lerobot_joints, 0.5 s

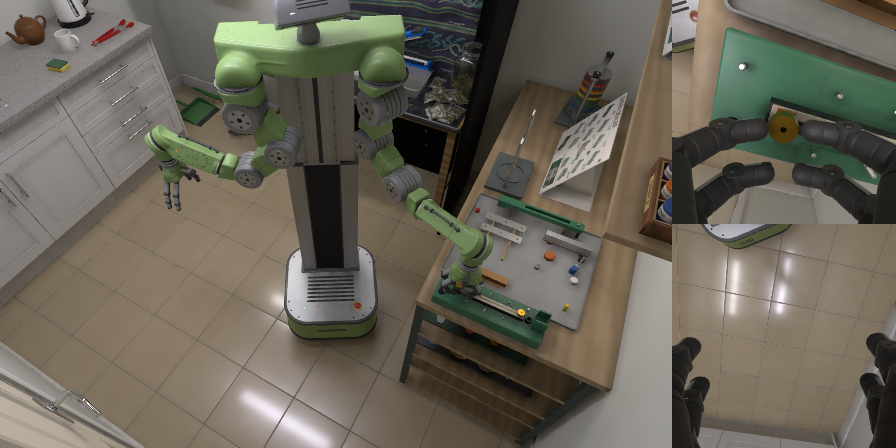R joints 101 -34 69 80 114 155 32, 22 -514 143, 0 0 -100, 95 -31 0, 126, tips 18 -74 147, 18 74 147, -18 74 147, -18 -74 147. L joints 34 -12 64 48 43 -124 -96, 435 437 79, 0 0 -100, 26 97 0, 22, tips 18 19 131, 18 -19 131, -18 -14 130, -18 14 130. Torso joints 787. Base. Camera 1136 76 1341, -62 -2 -79, 2 100 -4
{"right_j1.pos": 100.7, "right_j2.pos": -34.4, "right_j3.pos": 69.4, "right_j4.pos": 80.2, "right_j5.pos": 114.4, "right_j6.pos": 154.6, "right_j7.pos": 31.5, "right_grip.pos": 100, "right_thumb_x.pos": 18.4, "right_thumb_y.pos": -73.9, "right_thumb_z.pos": 146.7, "right_index_x.pos": 18.4, "right_index_y.pos": 73.7, "right_index_z.pos": 146.7, "right_middle_x.pos": -18.4, "right_middle_y.pos": 73.7, "right_middle_z.pos": 146.7, "right_ring_x.pos": -18.4, "right_ring_y.pos": -73.7, "right_ring_z.pos": 146.7, "left_j1.pos": 34.1, "left_j2.pos": -11.7, "left_j3.pos": 64.0, "left_j4.pos": 47.6, "left_j5.pos": 43.5, "left_j6.pos": -124.1, "left_j7.pos": -95.9, "left_grip.pos": 18, "left_thumb_x.pos": 18.4, "left_thumb_y.pos": 19.5, "left_thumb_z.pos": 130.5, "left_index_x.pos": 18.4, "left_index_y.pos": -19.0, "left_index_z.pos": 130.9, "left_middle_x.pos": -18.4, "left_middle_y.pos": -14.5, "left_middle_z.pos": 129.7, "left_ring_x.pos": -18.4, "left_ring_y.pos": 14.2, "left_ring_z.pos": 129.7, "t1.pos": 787.0, "forward.pos": 0.0, "left.pos": 0.0, "turn_left.pos": 0.0}

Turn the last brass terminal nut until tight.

{"right_j1.pos": 100.7, "right_j2.pos": -34.4, "right_j3.pos": 69.3, "right_j4.pos": 80.2, "right_j5.pos": 114.4, "right_j6.pos": 154.6, "right_j7.pos": 31.5, "right_grip.pos": 100, "right_thumb_x.pos": 18.4, "right_thumb_y.pos": -73.8, "right_thumb_z.pos": 146.7, "right_index_x.pos": 18.4, "right_index_y.pos": 73.6, "right_index_z.pos": 146.7, "right_middle_x.pos": -18.4, "right_middle_y.pos": 73.6, "right_middle_z.pos": 146.7, "right_ring_x.pos": -18.4, "right_ring_y.pos": -73.6, "right_ring_z.pos": 146.7, "left_j1.pos": 36.3, "left_j2.pos": -12.3, "left_j3.pos": 71.2, "left_j4.pos": 37.6, "left_j5.pos": 40.4, "left_j6.pos": -118.9, "left_j7.pos": -38.4, "left_grip.pos": 18, "left_thumb_x.pos": 18.4, "left_thumb_y.pos": 19.5, "left_thumb_z.pos": 130.5, "left_index_x.pos": 18.4, "left_index_y.pos": -19.2, "left_index_z.pos": 130.9, "left_middle_x.pos": -18.4, "left_middle_y.pos": -18.4, "left_middle_z.pos": 130.7, "left_ring_x.pos": -18.4, "left_ring_y.pos": 18.2, "left_ring_z.pos": 130.7, "t1.pos": 787.1, "forward.pos": 0.1, "left.pos": -0.1, "turn_left.pos": 0.0}
